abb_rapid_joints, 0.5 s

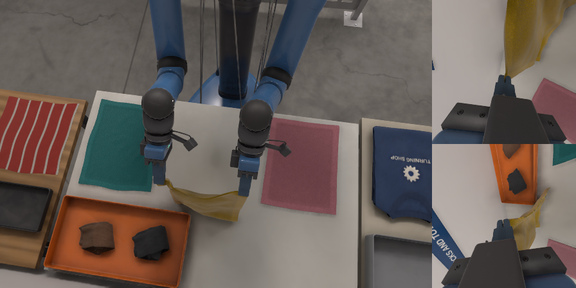R joints -10 29 111 -6 -98 97, 664 -138 1188, 66 0 -75, -75 0 -66, 3. L joints -16 30 109 -10 -98 -80, 664 95 1189, 67 0 -75, -75 0 -67, 2. Torso joints 776. Base. Camera 822 53 2039, -31 -6 -95, -14 99 -1
T_ROB_R: MoveAbsJ [-10.0,28.7,110.5,-6.4,-98.1,96.7], vmax, fine, tool0;
T_ROB_R: g_MoveTo 2.6;
T_ROB_L: MoveAbsJ [-15.5,29.8,108.6,-10.3,-97.5,-79.9], vmax, fine, tool0;
T_ROB_L: g_MoveTo 2.4;
Set_torso [776.1];
Set_base [0.0,0.0,0.0];

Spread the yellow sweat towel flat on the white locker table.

T_ROB_R: MoveAbsJ [-11.2,16.9,120.3,-7.1,-98.0,98.1], vmax, fine, tool0;
T_ROB_R: g_MoveTo 0.0;
T_ROB_L: MoveAbsJ [-17.6,18.3,118.3,-11.5,-97.6,-78.0], vmax, fine, tool0;
T_ROB_L: g_MoveTo 0.0;
Set_base [-0.1,0.0,0.0];
